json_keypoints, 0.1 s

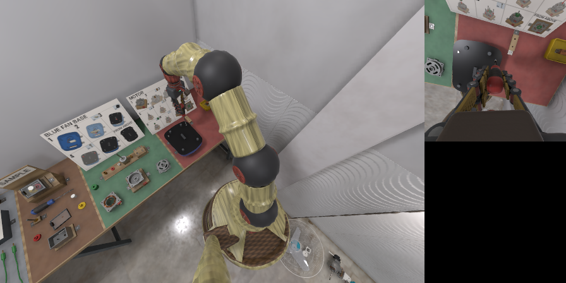R 677 154 1048, 0 -1 -100, 62 -78 1, 28. Camera 41 172 1704, 47 -16 -87, -32 -95 0
{"arm": {"points": [677.2, 155.4, 1167.7, 662.6, 173.2, 1047.5, 692.4, 135.8, 1047.9]}}

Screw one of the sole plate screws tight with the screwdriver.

{"arm": {"points": [678.0, 154.0, 1164.8, 676.9, 163.7, 1044.7, 679.3, 143.8, 1044.8]}}
